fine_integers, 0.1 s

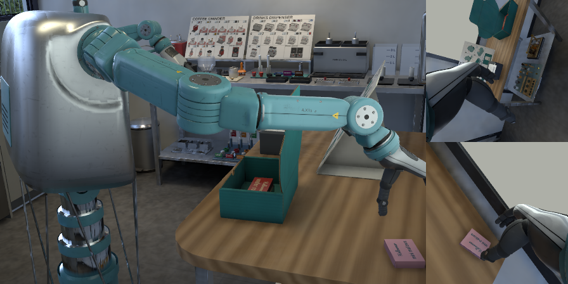R 483 -700 105, 0 0 -100, 84 -54 0, 76, tips 15 1 125, 21 92 126, 4 92 125. L 461 265 203, 33 9 -94, -26 97 0, 92, tips 15 7 125, 21 -100 126, 4 -100 126. Base. Camera -240 -1293 539, 44 84 -31, 88 -47 -5
48299,-69999,10540,27527,15071,29,7606,1510,111,12459,2134,9219,12553,412,9214,12515,46124,26452,20267,-3676,27711,660,9191,1513,658,12467,2123,-10050,12567,367,-10017,12554,0,0,0

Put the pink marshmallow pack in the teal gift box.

48283,-70098,9440,27525,15068,31,7589,1524,172,12452,2128,9166,12543,410,9233,12516,46128,26453,20264,-3676,27712,661,9172,1518,665,12476,2120,-10045,12569,370,-10037,12553,-8,13,-2
